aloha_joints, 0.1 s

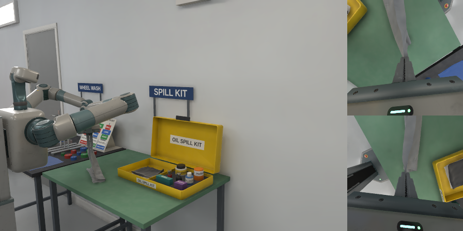R joints 106 18 -99 124 -80 79 45, 432 -13 200, 1 -1 -100, 86 -51 1, 2. L joints 117 40 -118 112 105 -73 -56, 566 210 202, 2 -1 -100, -86 51 -2, 2. Torso joints 733. Base. Camera -503 -1559 697, 73 66 -16, 67 -74 -1
[2.039, 0.692, -2.066, 1.947, 1.829, -1.267, -0.977, 0.02, 1.859, 0.313, -1.722, 2.166, -1.390, 1.380, 0.782, 0.02, 0.733, 0.000, 0.000, 0.000]

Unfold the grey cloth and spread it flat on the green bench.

[2.116, 0.711, -2.045, 1.881, 1.902, -1.336, -0.970, 0.00, 1.920, 0.311, -1.667, 2.036, -1.306, 1.457, 0.572, 0.00, 0.733, 0.000, 0.000, 0.000]
